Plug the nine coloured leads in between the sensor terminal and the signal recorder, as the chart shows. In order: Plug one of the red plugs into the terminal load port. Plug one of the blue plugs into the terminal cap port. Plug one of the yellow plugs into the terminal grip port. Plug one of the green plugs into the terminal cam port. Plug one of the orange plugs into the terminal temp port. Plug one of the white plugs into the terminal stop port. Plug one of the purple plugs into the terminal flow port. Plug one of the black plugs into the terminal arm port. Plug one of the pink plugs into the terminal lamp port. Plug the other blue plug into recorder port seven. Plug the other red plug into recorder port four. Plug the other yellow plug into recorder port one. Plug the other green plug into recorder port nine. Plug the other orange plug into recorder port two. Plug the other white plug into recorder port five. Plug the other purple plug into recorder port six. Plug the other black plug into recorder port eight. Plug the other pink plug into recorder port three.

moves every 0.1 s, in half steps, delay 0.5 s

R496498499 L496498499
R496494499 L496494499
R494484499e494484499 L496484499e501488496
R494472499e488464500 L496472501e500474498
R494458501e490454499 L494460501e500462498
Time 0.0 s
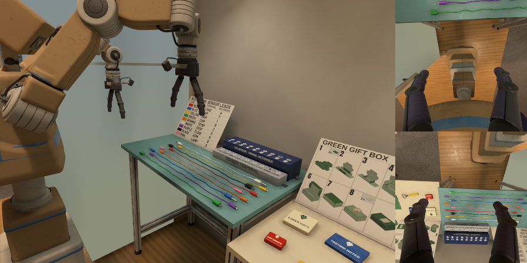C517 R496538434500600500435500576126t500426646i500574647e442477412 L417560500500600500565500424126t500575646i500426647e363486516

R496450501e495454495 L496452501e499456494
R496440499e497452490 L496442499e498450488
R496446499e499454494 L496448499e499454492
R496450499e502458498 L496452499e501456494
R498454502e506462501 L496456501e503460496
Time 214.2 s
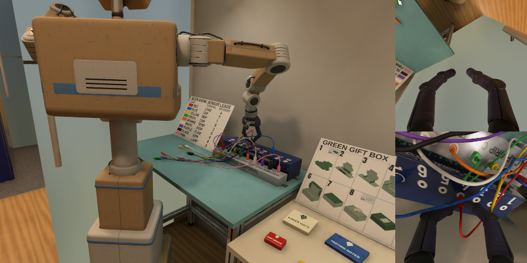C517 R577600540516596525415500553005t500488645i500510646e577499480 L388558550491594533403499476020t500518646i500482647e352462534

R499508494t500521489i500470482
R501508494t500524487i500466479
R501508496t500526485i500463475
Rt500529483i500459471
R501508496
Rt500529483
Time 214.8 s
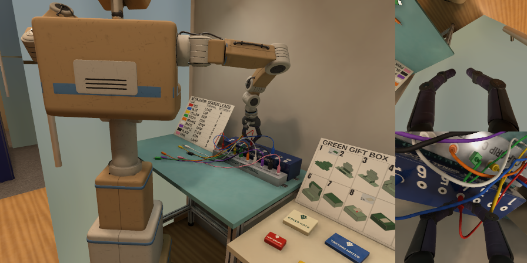C517 R577601540516595525415500553006t500488646i500510646e577499480 L388558550491594533403499476020t500518646i500482647e352462534

hold
R499506496
R499506496
R499506496
hold
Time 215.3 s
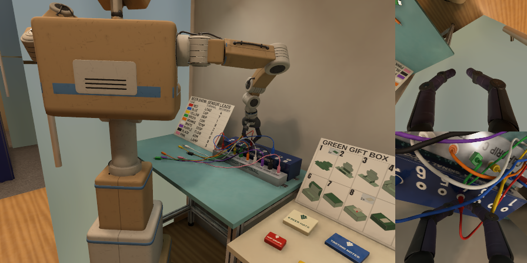C517 R578602540516595526415500553004t500489645i500510646e577500481 L388558550491594533403499476020t500518646i500482647e352462534

hold
Rt500528484i500460473
R499502496t500518490i500472484
R499500496t500502498i500494497
R499498494t500493501i500507501
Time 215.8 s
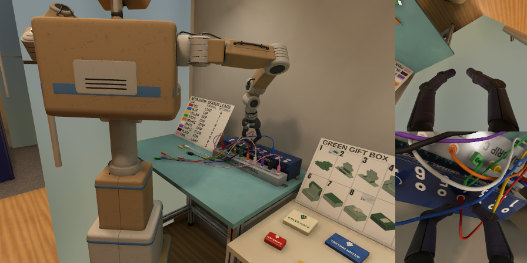C517 R578603540516595526415500553004t500489645i500510646e577500481 L388558550491594533403499476020t500518646i500482647e352462534

R497484492500500498500t500492501i500509501
R493464491t500493501i500509501
R485440492t500497501
R471426492498504502500i500501500
R445428504488524510500t500501500
R420434519477544519500
R413452528470554524500i500499500
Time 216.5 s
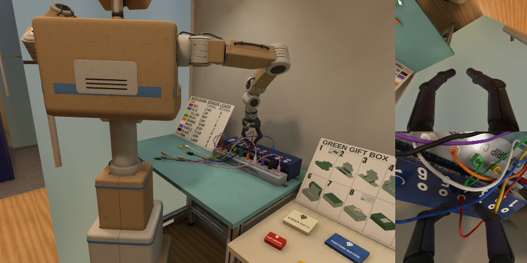C517 R577600539516595526415500553020t500481646i500518647e577499478 L388558550491594533403499476020t500518646i500482647e352462534

R417468528472558528500
R417482526475560531500
R422494521481558534500
R426500520485556536500
R430504520489556537500
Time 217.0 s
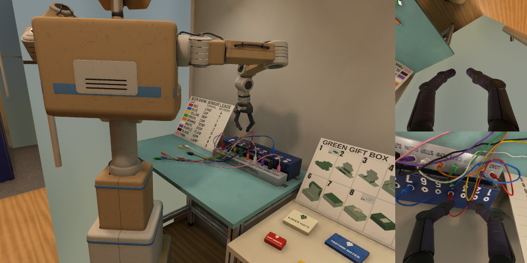C517 R562583541509599510432499573022t500481646i500519647e575494489 L388558550491594533403499476020t500518646i500482647e352462534

R431506518495558538500
R433506517499556538500
R433506517503558539500
R433508515506558539500
R433508515511556538500
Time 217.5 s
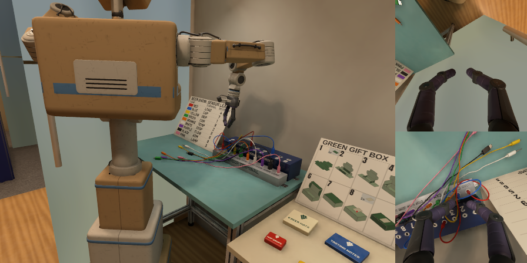C517 R542582548479598495480500598021t500481646i500519647e569495502 L388558550491594533403499476020t500518646i500482647e352462534

R431508514517558537500
R431508514521558535500
R429510514523558534500
R431518514526556532500
R432532512530558531500
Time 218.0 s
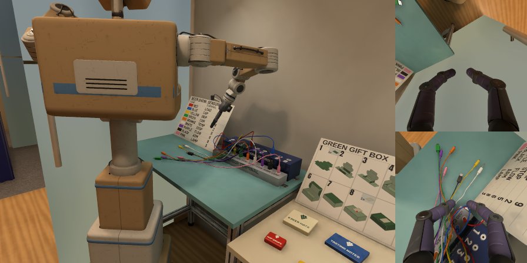C517 R523585553450585516532500595021t500481646i500519647e573502493 L388558550491594533403499476020t500518646i500482647e352462534

R438548511533558525500e465598519
R444562508533560521500e438636523
R449578507536560517500e399670512
R451590503536558513500
R452588499529546506500
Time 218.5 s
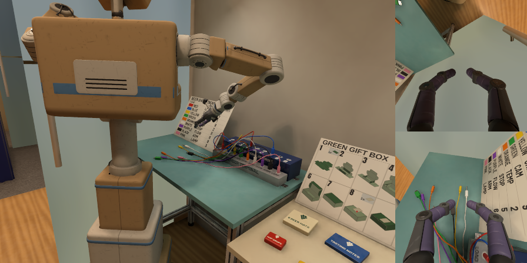C517 R504590559447561559575500567021t500481646i500518647e574513486 L388558550491594533403499476020t500518646i500482647e352462534

R453580501518532503500
R463562503510518499500
R475544503
R488522500
R496506499
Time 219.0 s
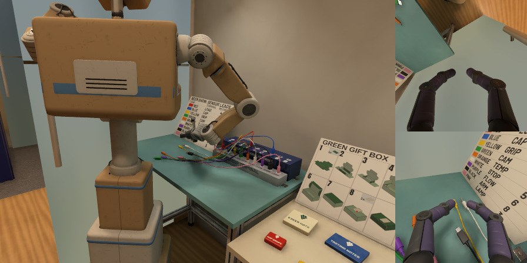C517 R492610563476533591597500525021t500481646i500518647e547552487 L388558550491594533403499476020t500518646i500482647e352462534

R498500498498500500500
hold
hold
hold
hold
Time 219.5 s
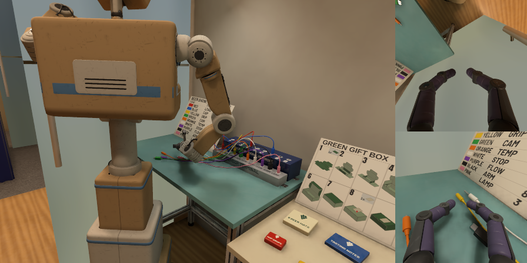C517 R486620564484529594598499517021t500481646i500518647e532561484 L388558550491594533403499476020t500518646i500482647e352462534

R500498498
R502498498
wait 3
R497502510500498500500
R496506526500496500500e489498523
R495510538502494500500e486498528
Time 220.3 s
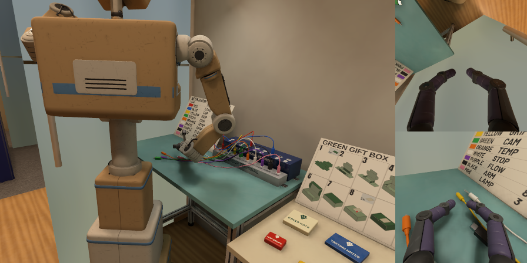C517 R486620564483530594598500518021t500481646i500518647e532561484 L388558550491594533403499476020t500518646i500482647e352462534

R494512544502492500500e482498528
R492516541
R495518536
R495520523
R495520509498498500500
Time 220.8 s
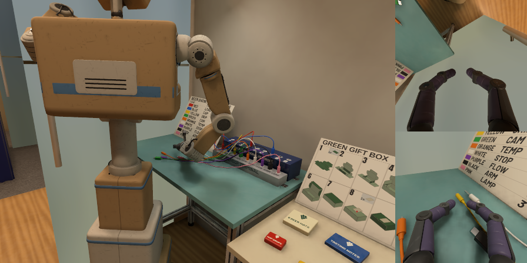C517 R486622569481529594598500520021t500481646i500518647e530561488 L388558550491594533403499476020t500518646i500482647e352462534

R496514501
R498508500
hold
hold
hold
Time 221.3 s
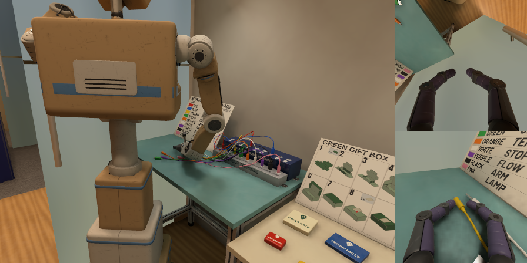C517 R484628577478529593597500523021t500481646i500518647e521562491 L388558550491594533403499476020t500518646i500482647e352462534

R502504498500490500500
R504504499500478500500
R504504499500474498500e522492503
R505504497498474498500
R507502495498472500500
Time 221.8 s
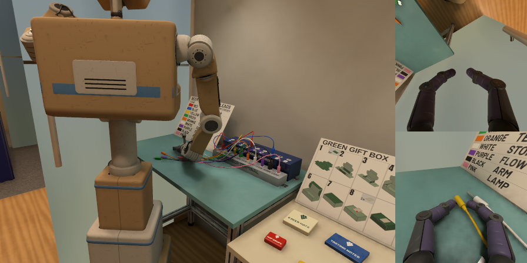C517 R484628578477528593597500524020t500481646i500518647e520563491 L388558550491594533403499476020t500518646i500482647e352462534

R507502495498472498500e515492506
R507502497498472498500
R507504497498472498500i500501500e504494513
R507504497500472498500
R507504497498474498500
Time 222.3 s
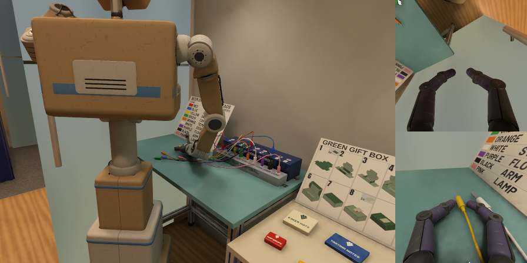C517 R484628578458527586590501544020t500481646i500518646e525561493 L388558550491594533403499476020t500518646i500482647e352462534

R505502495498484498500i500502501
R503502494498494498500
hold
hold
hold
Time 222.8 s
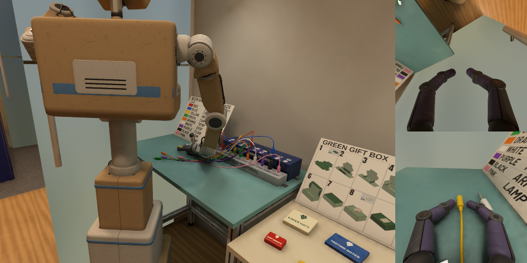C517 R485628578438527574577500564021t500481646i500518646e525559496 L388558550491594533403499476020t500518646i500482647e352462534

R501506494t500505500i500495500e496502499
R501508494e492502499
Rt500505500i500494500e490502501
Rt500507499i500493499
Rt500507499i500493499
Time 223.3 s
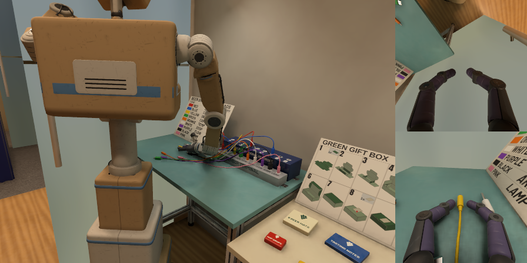C517 R485628578436527572575500566021t500481646i500518647e525559497 L388558550491594533403499476020t500518646i500482647e352462534

R503506496t500507499i500493499
R502492500t500508499i500494499
R504472503500502498500t500508499i500497500
R506444501502500500500t500508496i500489495
R511426495500494498500t500512493i500478489
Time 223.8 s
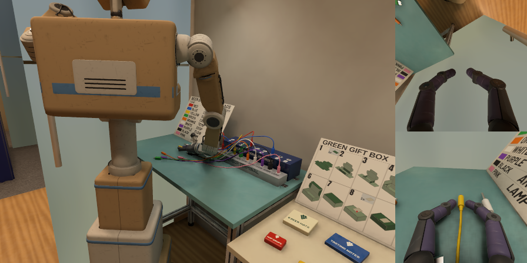C517 R485628578436527572575501566013t500484647i500514647e524559496 L388558550491594533403499476020t500518646i500482647e352462534

R525416492493472491500t500518490i500469482
R540412492488452484500
R550414493485442478500t500519491i500471484
R549420495484438471500
R547424495484436467500
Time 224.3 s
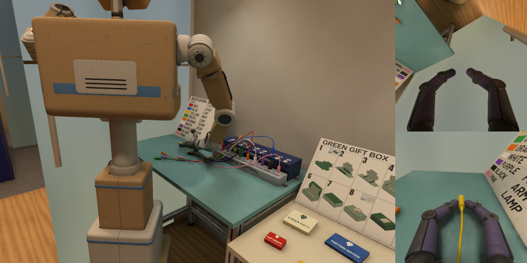C517 R486619578436528571574500567007t500487646i500512647e541552496 L388558550491594533403499476020t500518646i500482647e352462534

R545426494485438463500
R543428494490442460500
R541428496494442457500
R543432494499444453500
R547440495503450450500
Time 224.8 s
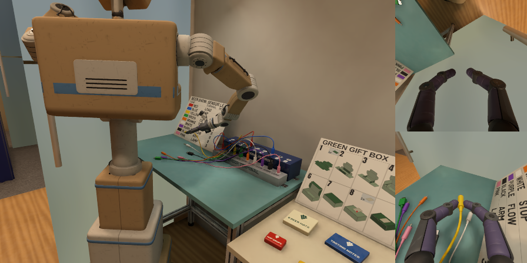C517 R497599576419551530534498594006t500488646i500511646e558523510 L388558550491594533403499476020t500518646i500482647e352462534

R552446491507452449500e444424540
R556456488512452447500e457440530
R561466485518454446500e474450510
R567476481522458447500e501462494
R574484478526460447500e523476479
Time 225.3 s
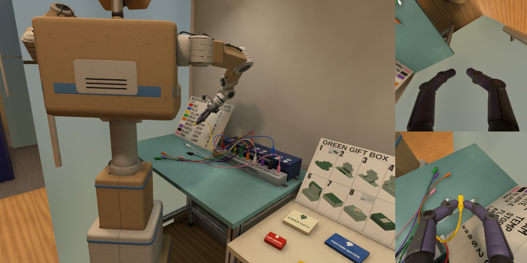C517 R510584574441580493485497599006t500488646i500510646e549496525 L388558550491594533403499476020t500518646i500482647e352462534

R578490479530462448500e541490466
R588496476536466449500e558504450
R594502477537470453500e565516439
R590528479527482469500e552532449
R579560483512492486500e533548468
